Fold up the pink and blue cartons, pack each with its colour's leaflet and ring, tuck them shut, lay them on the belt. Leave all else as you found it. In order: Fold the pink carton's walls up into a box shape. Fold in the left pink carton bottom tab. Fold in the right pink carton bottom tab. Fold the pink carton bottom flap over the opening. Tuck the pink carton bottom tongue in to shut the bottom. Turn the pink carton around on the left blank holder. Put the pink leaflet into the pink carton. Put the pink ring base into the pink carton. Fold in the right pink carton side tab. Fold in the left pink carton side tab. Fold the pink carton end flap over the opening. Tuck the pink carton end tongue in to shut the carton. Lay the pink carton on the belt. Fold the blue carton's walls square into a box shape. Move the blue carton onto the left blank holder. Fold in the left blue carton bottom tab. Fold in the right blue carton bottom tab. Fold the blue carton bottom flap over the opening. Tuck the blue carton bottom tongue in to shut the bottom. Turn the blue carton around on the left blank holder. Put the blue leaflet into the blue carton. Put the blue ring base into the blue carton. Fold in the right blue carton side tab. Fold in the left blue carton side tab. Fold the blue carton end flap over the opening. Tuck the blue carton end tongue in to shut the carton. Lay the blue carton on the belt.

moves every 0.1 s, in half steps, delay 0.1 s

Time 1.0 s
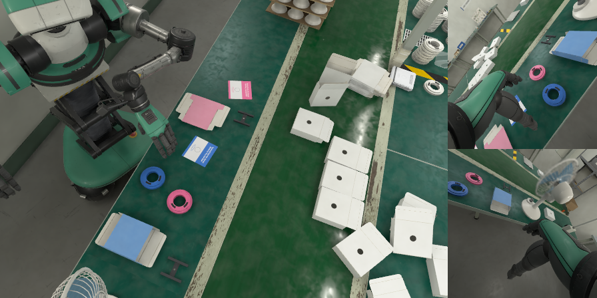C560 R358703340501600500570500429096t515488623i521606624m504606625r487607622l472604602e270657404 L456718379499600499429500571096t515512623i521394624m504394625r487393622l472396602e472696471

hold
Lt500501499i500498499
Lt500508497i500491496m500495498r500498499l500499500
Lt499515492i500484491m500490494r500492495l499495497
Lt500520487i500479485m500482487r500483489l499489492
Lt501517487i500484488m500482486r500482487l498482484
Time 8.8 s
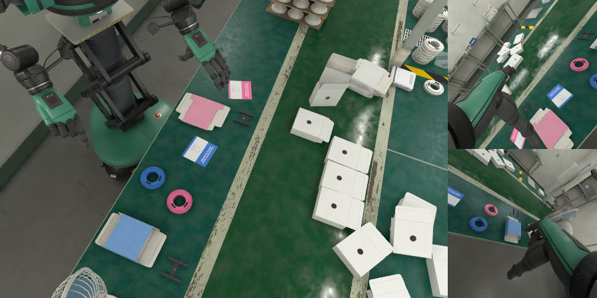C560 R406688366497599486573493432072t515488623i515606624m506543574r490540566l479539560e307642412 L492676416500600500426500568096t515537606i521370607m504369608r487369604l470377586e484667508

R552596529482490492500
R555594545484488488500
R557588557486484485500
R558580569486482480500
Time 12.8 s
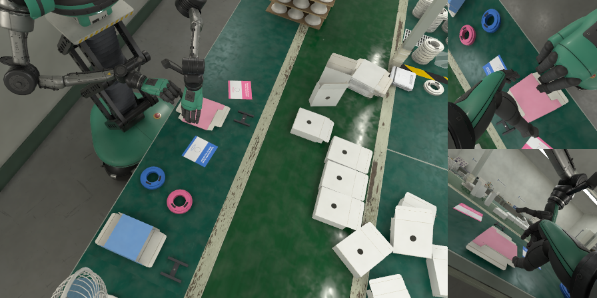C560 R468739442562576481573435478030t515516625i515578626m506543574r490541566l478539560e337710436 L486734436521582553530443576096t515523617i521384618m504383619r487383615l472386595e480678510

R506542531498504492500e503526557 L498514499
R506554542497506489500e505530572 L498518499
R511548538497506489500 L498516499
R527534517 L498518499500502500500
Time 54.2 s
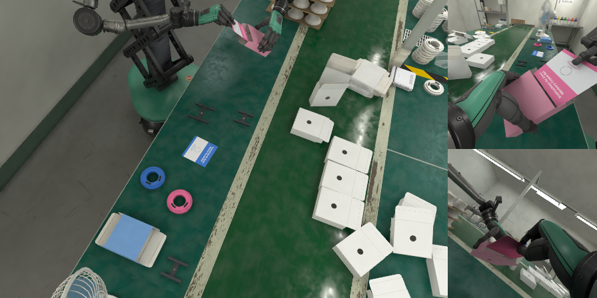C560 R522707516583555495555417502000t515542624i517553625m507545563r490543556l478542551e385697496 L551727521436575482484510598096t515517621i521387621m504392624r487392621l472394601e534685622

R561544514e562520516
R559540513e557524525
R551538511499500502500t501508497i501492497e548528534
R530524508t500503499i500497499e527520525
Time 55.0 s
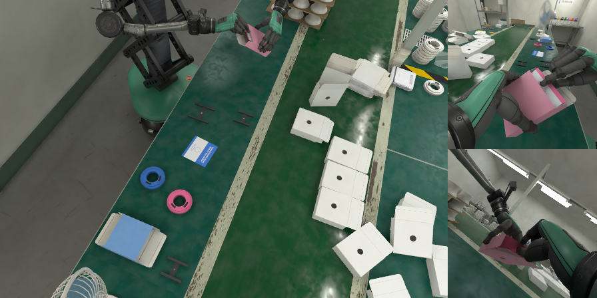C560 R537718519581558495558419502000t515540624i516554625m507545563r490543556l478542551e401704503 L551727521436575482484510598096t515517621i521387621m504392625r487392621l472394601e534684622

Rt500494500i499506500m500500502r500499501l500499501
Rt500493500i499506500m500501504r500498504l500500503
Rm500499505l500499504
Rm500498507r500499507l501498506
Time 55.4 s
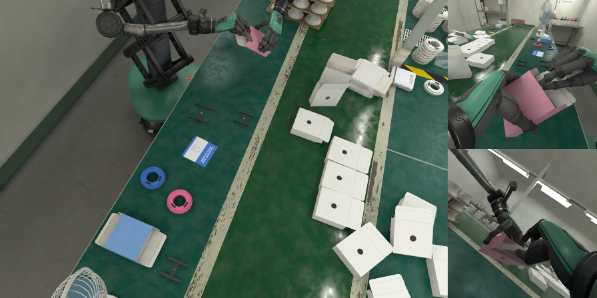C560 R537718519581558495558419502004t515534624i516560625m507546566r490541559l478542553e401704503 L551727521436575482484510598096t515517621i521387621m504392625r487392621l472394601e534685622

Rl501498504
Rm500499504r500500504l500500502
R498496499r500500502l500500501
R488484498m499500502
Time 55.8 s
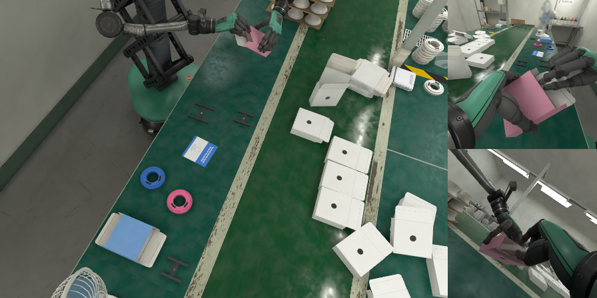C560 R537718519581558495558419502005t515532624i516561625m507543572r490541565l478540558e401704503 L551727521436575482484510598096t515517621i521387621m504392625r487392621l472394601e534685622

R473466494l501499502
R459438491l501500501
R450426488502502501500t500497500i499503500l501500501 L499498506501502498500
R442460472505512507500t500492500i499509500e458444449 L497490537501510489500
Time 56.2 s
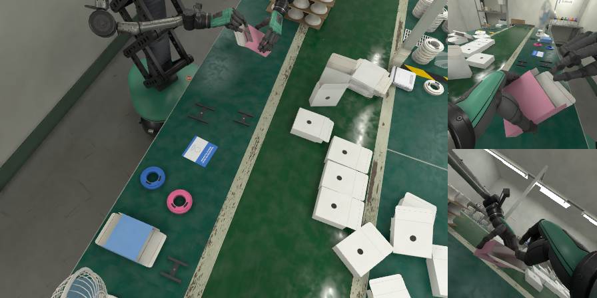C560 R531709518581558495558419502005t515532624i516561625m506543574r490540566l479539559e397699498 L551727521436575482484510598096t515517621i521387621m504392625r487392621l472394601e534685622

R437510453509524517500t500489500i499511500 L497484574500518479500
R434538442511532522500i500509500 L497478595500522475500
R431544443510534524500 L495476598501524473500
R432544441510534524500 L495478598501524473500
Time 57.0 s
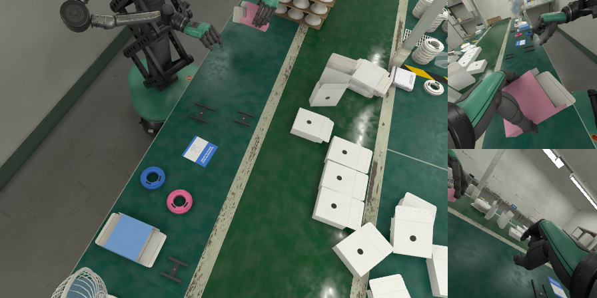C560 R503721496556579476571439464023t515521624i515573625m506543574r490540566l479540560e379686489 L551720556462593499515508599096t515517621i521387621m504392625r487392621l472394601e535676651

R435544440510534524500 L498494524
R437542441511532522500
R444538445510530519500
R463524463507520513500
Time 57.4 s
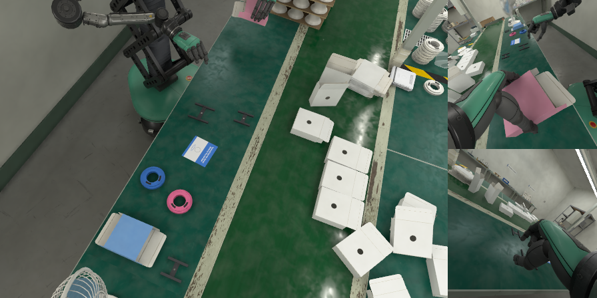C560 R489730484537588472569453444023t515521624i515573625m506543574r490540566l479540560e373682488 L551719561467594501520507598096t515517621i521387621m504392625r487392621l472394601e535672657

R482512483502510508500
hold
R498500499
hold
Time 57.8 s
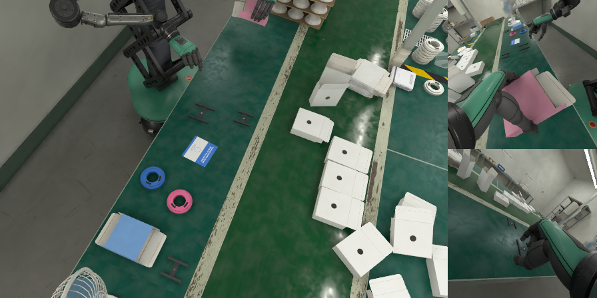C560 R484732480531591471567458439023t515521624i515573625m506543574r490540566l479540560e372681488 L551719561466594501520507598096t515517621i521387621m504392625r487392621l472394601e535672657

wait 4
R502498501
hold
hold
R500500500
hold
B500499500
B503494500
B507486500
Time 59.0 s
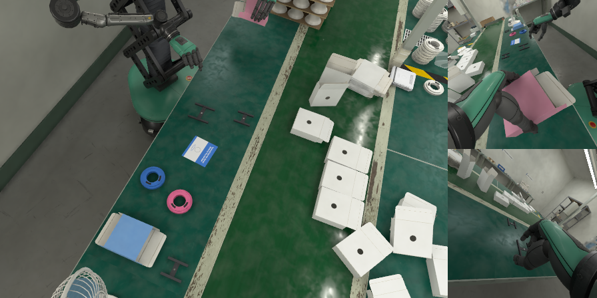C560 R485732480531591471567458439023t515521624i515573625m506543574r490540566l479540560e372681488 L551719561466594501520507598096t515517621i521387621m504392625r487392621l472394601e535672657

B513475501
B518464501
B523455501
Li500509504m502504501 B526448500
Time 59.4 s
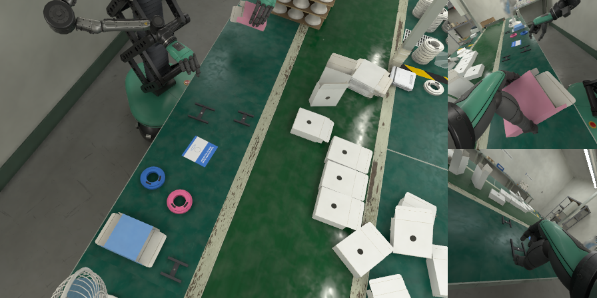C560 R482732468531591471567458439023t515521624i515573625m506543574r490540566l479540560e369681478 L547719550466594500520507598096t515517621i521387621m504392625r487392621l472394601e532672647

B529443501
B531440501
B532438502
B531438501
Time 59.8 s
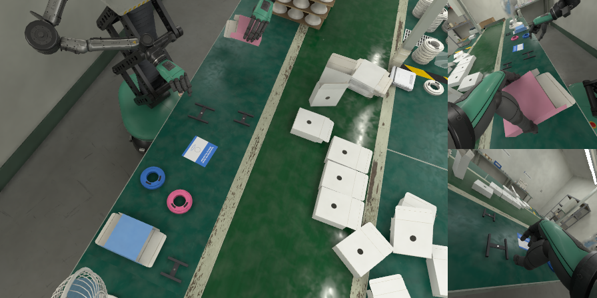C560 R475732443531591471567458439023t515521624i515573625m506543574r490540566l479540560e363681454 L540719524466594500520507598096t515517621i522387621m505392625r488392621l472394601e525672623

B530441501
B528445501
B525451501
B521459501
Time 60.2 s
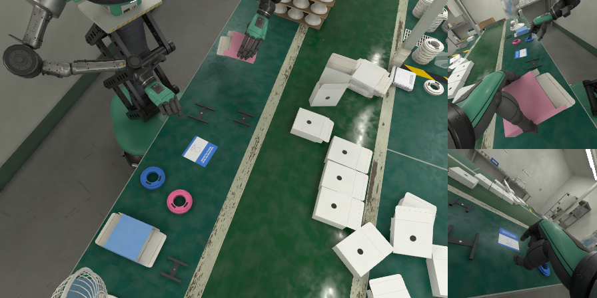C560 R468733416531591471567458439023t515521624i515573625m506543574r490540566l479540560e356681427 L533719498466594501520506598096t515517621i522387621m505392625r488392621l472394601e517672597

B516469501
B511478501
B506489500
hold
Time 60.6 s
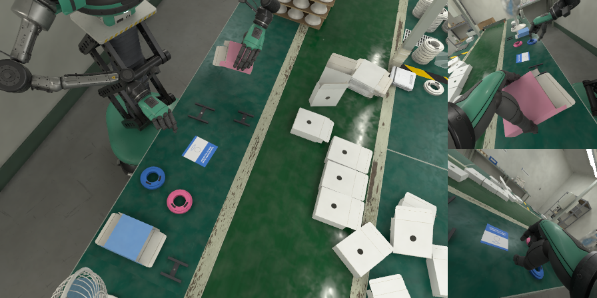C560 R464733403531591472567458439023t515521624i515573625m506543574r490540566l479540560e352681412 L529719485466594501519506598096t515517621i522387621m505392625r488392621l472394601e513672582

hold
Li499508503m500504500r500503501
hold
hold
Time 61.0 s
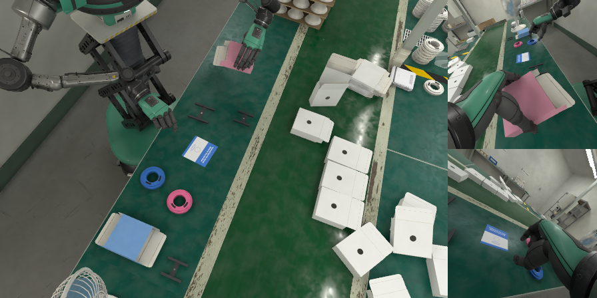C560 R465732404531591471567458439023t515521624i515573625m506543574r490540566l479540560e352681411 L530719486466594500519507598096t515517621i522388622m505392625r487392621l472394601e513672581

hold
hold
hold
hold
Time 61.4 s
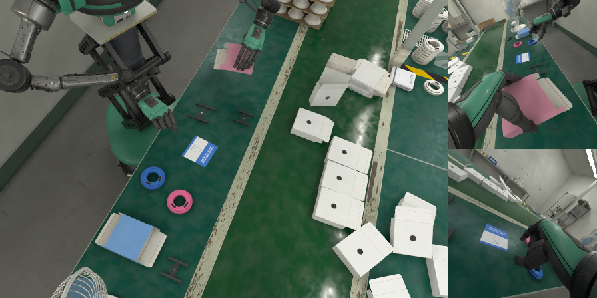C560 R464732404531591471567458439023t515521624i515573625m506543574r490540566l479540560e352681411 L530719486466594500519507598096t515517621i521391623m504391624r487392621l472394601e513672581

hold
R506498457507500508500
R511498415513500514500
R515500387515500518500
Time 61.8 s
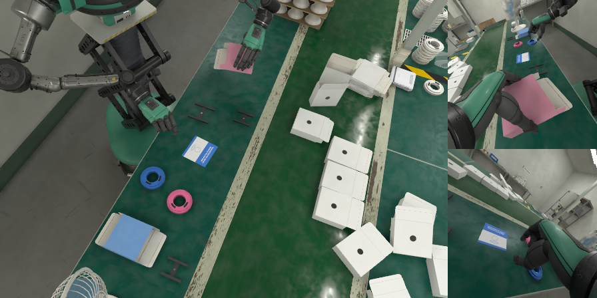C560 R465732399528592474569462438023t515521624i515573625m506543574r490540566l479540560e352680411 L530719486466594500519507598096t515517621i521391623m504391624r487392621l472394601e513672581

R515510387517500519500 Li500504501m500505501r501504501
R514516389517500519500
R513520391517500519500
R513522391515500518500
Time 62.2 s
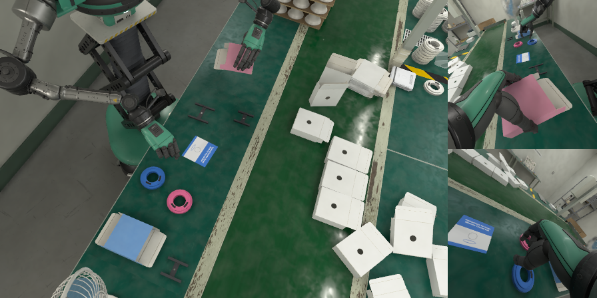C560 R467735376515598485573479435023t515521624i515573625m506543574r490540566l479540560e357676407 L530719486466594500519507598096t515517621i522391623m504391624r487392621l472394601e513672581

R515522391516500516500
R515522396516500516500
R514520407514500515500
R508514438508500511500e559494497
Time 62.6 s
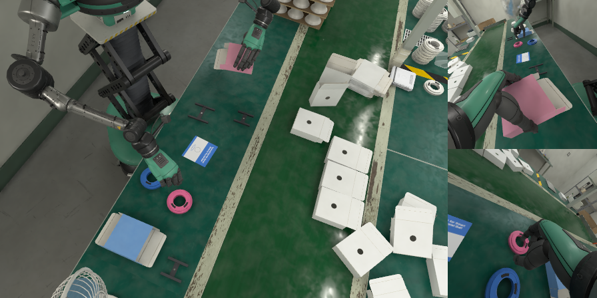C560 R470740355504600497574495433023t515521624i515573625m506543574r490540566l479540560e370675404 L530719486466594500519507598096t515517621i522391623m504391624r487392621l472394601e513672581

R502508471503500506500e531494497
R499502493
R498502499
hold
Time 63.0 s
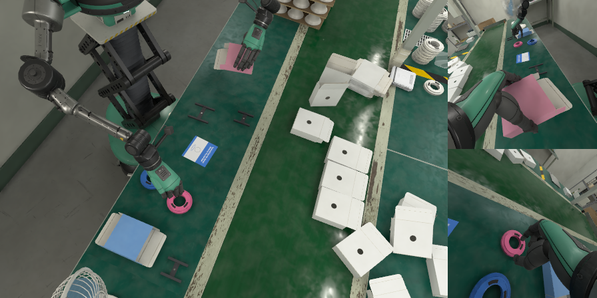C560 R470741349500600500574500433023t515521624i515573625m506543574r490540566l479540560e379674403 L530719486466594500519507598096t515517621i522391623m504391624r487392621l472394601e513672581

hold
hold
hold
R498538499
R495570497500502500500
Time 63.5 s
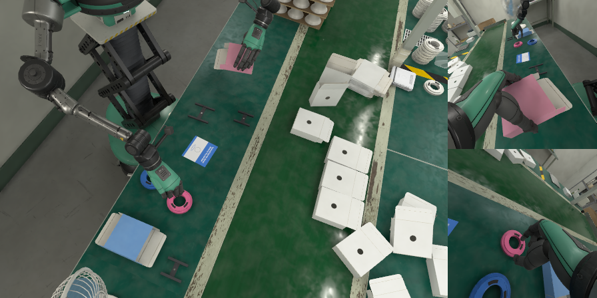C560 R470741348500600500574500433023t515521624i515573625m506543574r490540566l479540560e379674403 L530719486466594500519507598096t515517621i522391623m504391624r487392621l472394601e513672581

R496572500
R498544499
R500524500498500499500
R498516499
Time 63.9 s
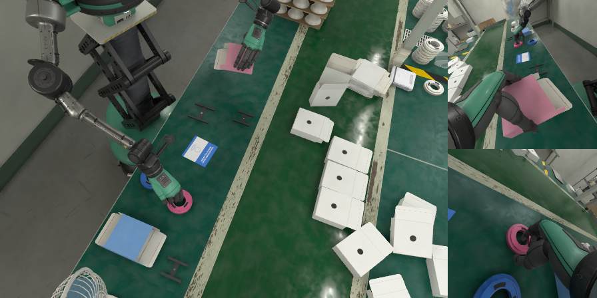C560 R470754348500600500574500432023t515521624i515573625m506543574r490540566l479540560e382679405 L530719486466594500519507598096t515517621i522391623m504391624r487392621l472394601e513672581

hold
R500502500
hold
Rt501506500i500495500
Rt500512500i500489500
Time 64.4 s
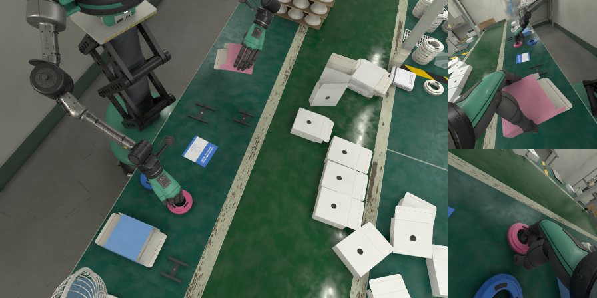C560 R470755348500600499574499432022t515521624i515573625m506543574r490540566l479540560e383680406 L530719486466594500519507598096t515517621i522391623m504391624r487392621l472394601e513672581

Rt500512500i500488500
Rt500502499i500496499
Rt501508498i501490497m500500499r500500499l500500499
Rt501512496i502485495m501500497r500500497l500500497
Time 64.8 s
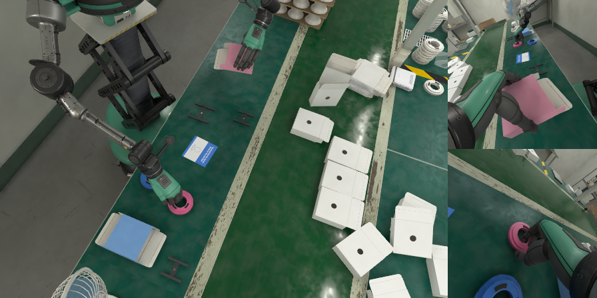C560 R470755348500600499574499432010t515530624i515566626m506543574r490540566l479540560e383680406 L530719486466594500519507598096t515517621i522391623m504391624r487392621l472394601e513672581

Rt501514496i502485496
Rm500500497r500500497l501500497
R499488502m500500497r500500497
R499466502m500500497l500500498
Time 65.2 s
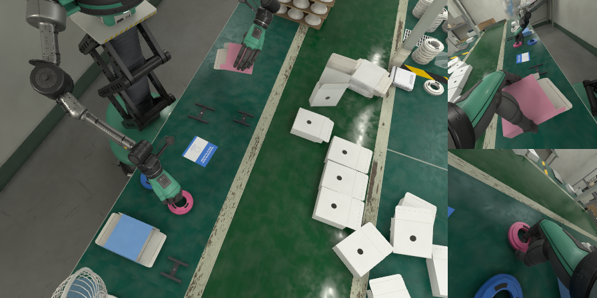C560 R470755348500600499574499432006t515532624i515564625m507543570r490540562l479540556e383680406 L530719486466594500519507598096t515517621i522391623m504391624r487392621l472394601e513672581

R500440516500496500500m500500497r500500497l500500498
R500424546500488500500
R498428577500482500500m500500497r500501497l500501498e442468486
R497444599500480500500
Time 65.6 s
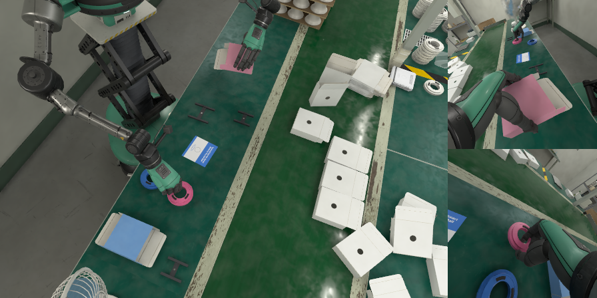C560 R470743354500600499577499436007t515532624i515564625m507544567r490540559l479540554e377676404 L530719486466594500519507598096t515517621i522391623m504391624r487392621l472394601e513672581

R496462613502480501500m500500497l500501498
R498472618502480501500m500501498r499501498
R498478618503480499500
R498482618503480499500
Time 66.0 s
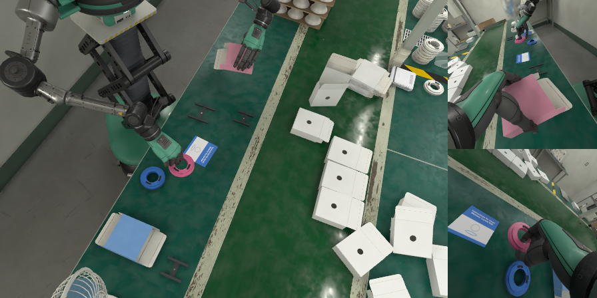C560 R469736376500600499585499447007t515532624i515564625m507544564r490541557l478541552e367673403 L530719486466594500519507598096t515517621i522391623m504391624r487392621l472394601e513672581

R497486615502482501500m500501499r500502499l500501499
R498490614500482500500
R498494589500486500500
R499496550502490501500
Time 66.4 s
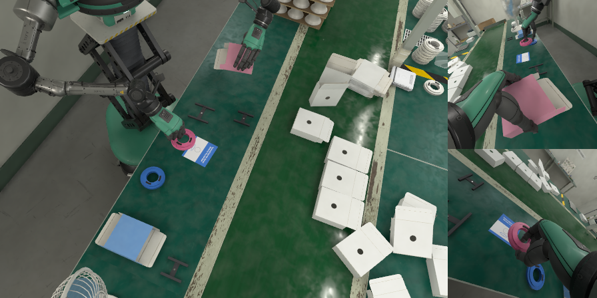C560 R469733400501600499591499459007t515532624i515564625m507545563r490543556l478542551e362673404 L530719486466594500519507598096t515517621i522391623m504391624r487392621l472394601e513672581

R501498519
R500500504
R499500502
hold
hold
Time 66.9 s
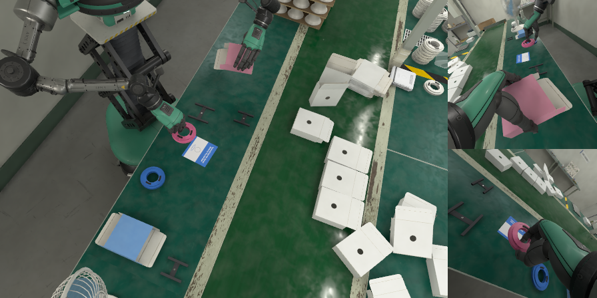C560 R469733404500600500592500461007t515532624i515564625m507545563r490543555l478542551e362673404 L530719486466594500519507598096t515517621i522391623m504391624r487392621l472394601e513672581

B498498500
B491491499
B482481498
B475473498
B471470498
